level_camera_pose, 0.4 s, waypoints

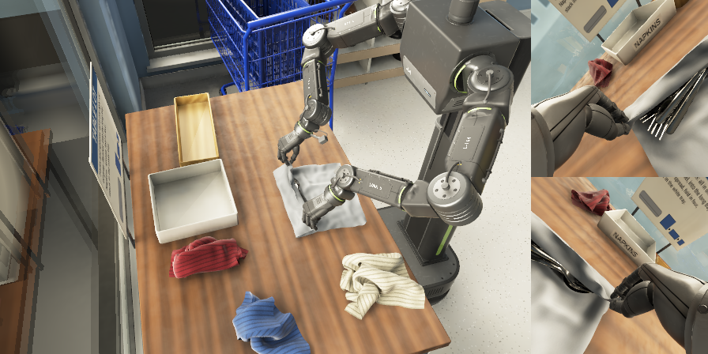R 43 1051 1028, -1 100 -1, -95 -1 -30, 0, tips 12 31 104, 18 43 105, 3 43 105, -11 39 102, -23 40 92. L 106 1050 780, -1 100 0, 98 1 20, 0, tips 12 -30 105, 18 -41 105, 3 -43 106, -10 -38 102, -24 -40 92. Base. Camera 1906, -2 74 68, 100 3 0
R511763507499600499405499470000t500500500i500500500m500500500r500500500l500500500 L526762445499600500598501520000t500500500i500500500m500500500r500500500l500500500 B500500500

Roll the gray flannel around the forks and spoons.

R515767508499600499405499470000t501502499i500499500 L531766446499600500598501520000t500497499i499503499m500501499
